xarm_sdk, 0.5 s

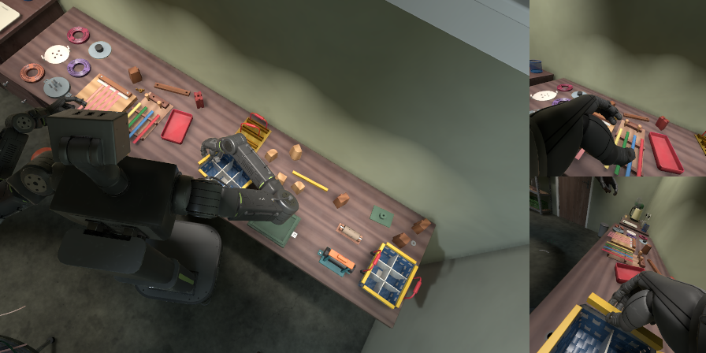R 360 -131 121, -26 18 -95, 59 81 -1, 7, tips 13 27 105, 20 47 106, 5 46 106, -9 36 47, -18 35 43. L 399 331 262, 21 -79 -57, -97 -26 0, 46, tips 12 -10 104, 20 -69 105, 5 -69 105, -8 -34 55, -18 -33 50. Base. Camera -177 -326 1370, 37 -4 -93, 14 -99 10
right.set_servo_cartesian([360.2, -131.0, 121.2, -179.4, -18.1, 143.8])
right.set_gripper_position(75)
right.move_thumb(12.8, 27.0, 104.9)
right.move_index(19.9, 47.4, 105.5)
right.move_middle(5.1, 46.1, 105.9)
right.move_ring(-8.8, 35.9, 46.9)
right.move_little(-18.2, 34.7, 43.0)
left.set_servo_cartesian([399.2, 331.2, 262.4, -179.9, -54.9, -75.2])
left.set_gripper_position(489)
left.move_thumb(12.5, -9.9, 104.4)
left.move_index(19.6, -68.9, 105.1)
left.move_middle(4.9, -68.9, 104.9)
left.move_ring(-8.5, -33.9, 55.3)
left.move_little(-17.6, -32.7, 49.7)
base.move(0.0, 0.0, 0.0)

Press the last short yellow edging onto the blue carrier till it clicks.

right.set_servo_cartesian([360.3, -130.2, 109.1, -180.4, -16.3, 147.2])
right.set_gripper_position(0)
right.move_thumb(12.8, 37.5, 101.9)
right.move_index(19.1, 43.4, 103.8)
right.move_middle(4.9, 39.3, 102.1)
right.move_ring(-8.6, 35.7, 47.0)
right.move_little(-17.9, 34.5, 43.2)
left.set_servo_cartesian([399.3, 331.2, 262.3, -179.9, -54.9, -75.3])
left.set_gripper_position(485)
left.move_thumb(12.4, -9.3, 104.3)
left.move_middle(4.8, -68.4, 105.2)
left.move_ring(-8.6, -34.0, 54.9)
left.move_little(-18.1, -33.0, 48.8)
base.move(-0.1, -0.2, 0.0)
